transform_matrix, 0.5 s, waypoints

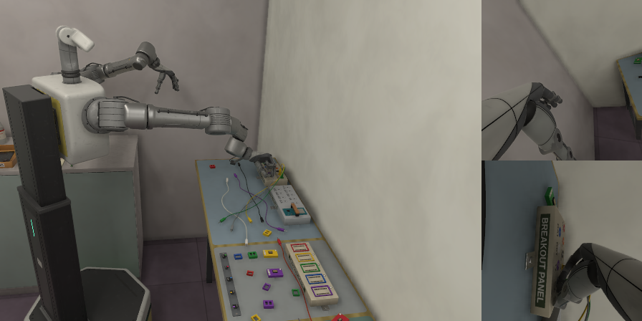R 784 -412 41, 3 -80 -60, 100 -3 9, 0, tips 18 39 121, 20 59 122, 7 49 68, -11 47 60. L 635 226 335, 0 0 -100, -100 0 0, 104, tips 9 10 133, 25 -112 135, 7 -113 135, -11 -113 131. Base. Camera -545 -1464 901, 65 63 -42, 71 -70 5
right matrix: 0.092 0.995 0.031 0.784 0.605 -0.031 -0.796 -0.412 -0.791 0.092 -0.605 0.041; gripper: 0.000; thumb: 0.018 0.039 0.121; index: 0.020 0.059 0.122; middle: 0.007 0.049 0.068; ring: -0.011 0.047 0.060
left matrix: 0.000 -1.000 0.000 0.635 -1.000 0.000 -0.001 0.226 0.001 0.000 -1.000 0.335; gripper: 0.104; thumb: 0.009 0.010 0.133; index: 0.025 -0.112 0.135; middle: 0.007 -0.113 0.135; ring: -0.011 -0.113 0.131
base: 0.000 0.000 0.000

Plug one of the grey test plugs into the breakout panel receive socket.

right matrix: 0.053 0.999 0.001 0.784 0.605 -0.031 -0.796 -0.410 -0.794 0.043 -0.606 0.043; thumb: 0.020 0.061 0.113; index: 0.023 0.039 0.110
left matrix: 0.000 -1.000 -0.002 0.637 -1.000 0.000 0.001 0.224 -0.001 0.002 -1.000 0.334
